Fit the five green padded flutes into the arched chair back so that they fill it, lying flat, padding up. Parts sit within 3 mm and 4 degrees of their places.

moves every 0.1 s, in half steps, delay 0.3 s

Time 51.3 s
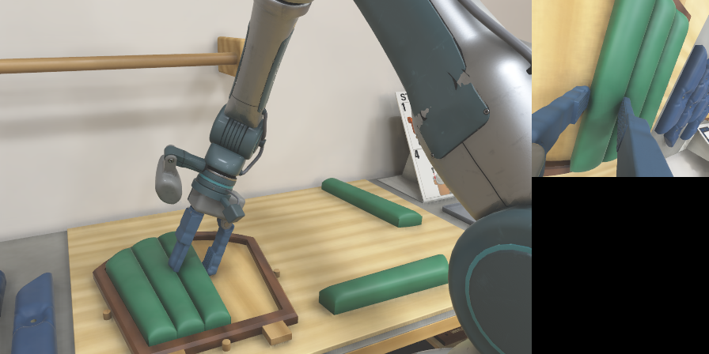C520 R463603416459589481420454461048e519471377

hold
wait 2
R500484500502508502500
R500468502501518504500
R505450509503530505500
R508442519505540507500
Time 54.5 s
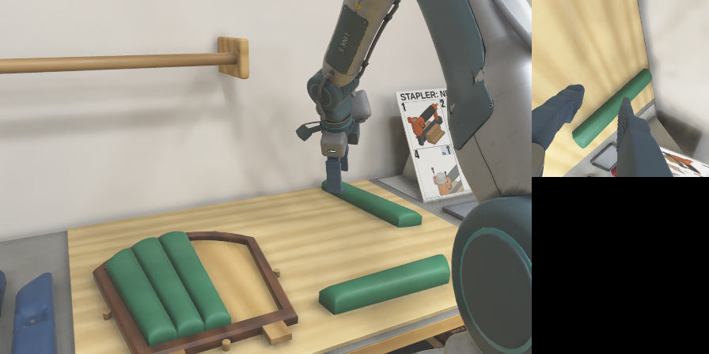C520 R547586495521585548531448579056e544473388

R553532522494542505500
R534532508495532504500
R521528502496522503500
R507514499499512502500
R501504498
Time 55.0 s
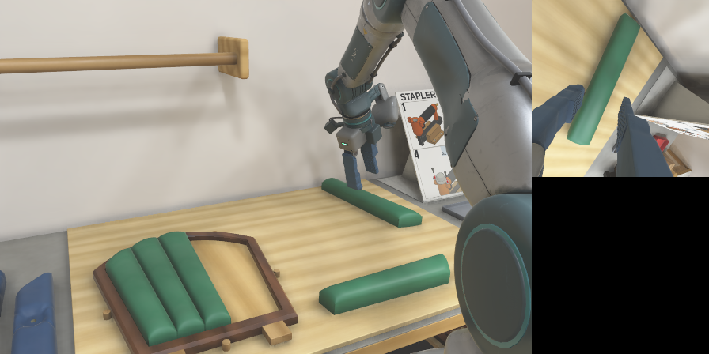C520 R566591506533590529567456559056e550490402

hold
hold
hold
hold
hold
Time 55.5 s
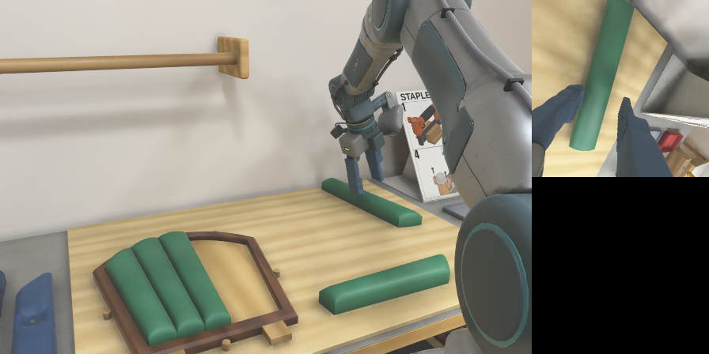C520 R569595506535591524574458552056e551495405

hold
R499498497
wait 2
R500512496
R500528496498500499500
R500540496
R497538497
R497530497
R496520494
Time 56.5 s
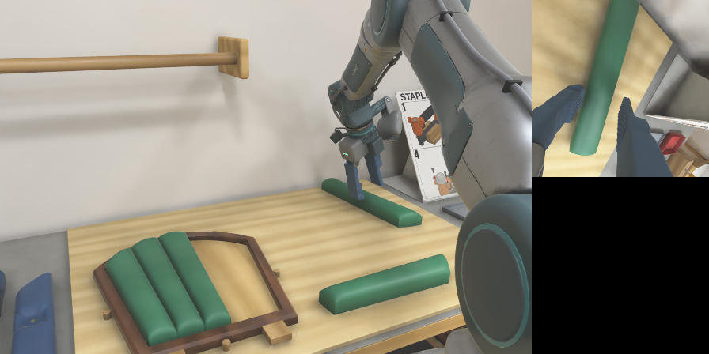C520 R569599506535591523574458553056e551496406

hold
R499500497
hold
R501498498500500500483
hold
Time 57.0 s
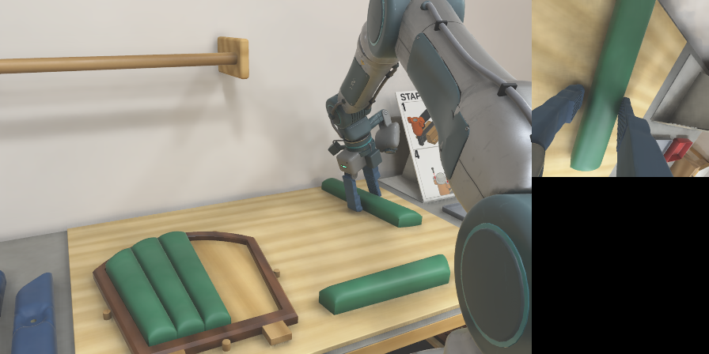C520 R568606505535591523574458553056e550500407

hold
hold
hold
hold
hold
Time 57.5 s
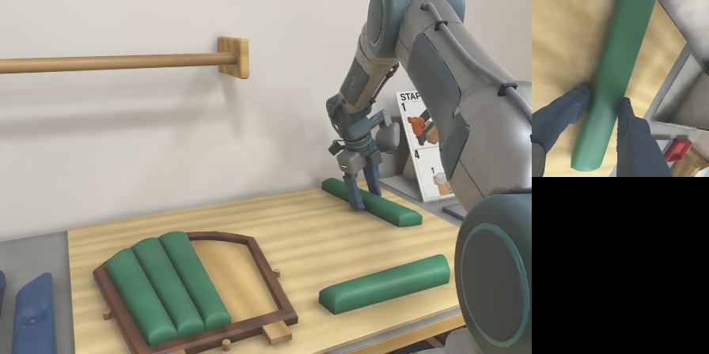C520 R569606506535591523574458553048e550500407

hold
R499482497502496501500
R498464495504492500500
R493440491509482499500
R483430484512474498500
R468430473512462497500
R455444461509456496500
R442460448508450493500
